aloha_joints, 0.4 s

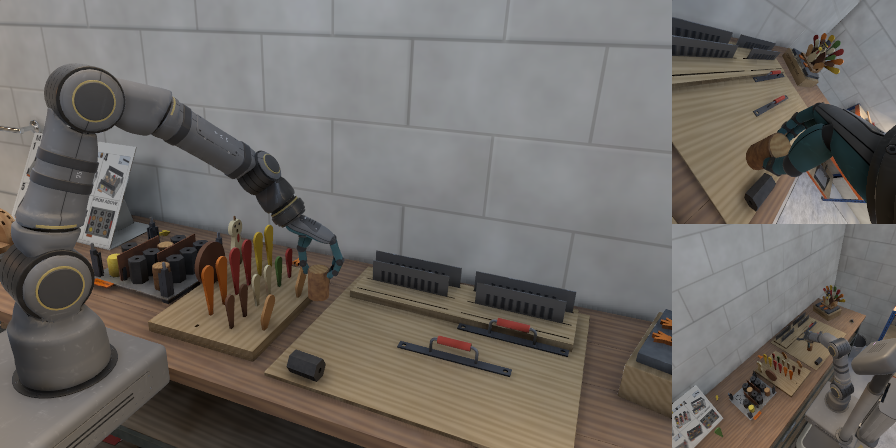R joints 21 13 -6 113 -47 37 84, 423 -261 185, 0 0 -100, 23 -97 0, 34, tips 13 15 105, 18 61 105, 4 61 106. Torso joints 583. Base. Camera -413 -676 657, 84 38 -38, 42 -91 1
[0.358, 0.233, -0.108, 1.978, -0.817, 0.651, 1.473, 0.42, 0.013, 0.015, 0.105, 0.018, 0.061, 0.105, 0.004, 0.061, 0.106, 0.583, 0.000, 0.000, 0.000]

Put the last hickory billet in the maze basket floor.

[0.238, 0.030, 0.033, 2.068, -0.720, 0.668, 1.227, 0.24, 0.014, 0.028, 0.102, 0.017, 0.052, 0.103, 0.004, 0.056, 0.104, 0.583, 0.000, 0.000, 0.000]
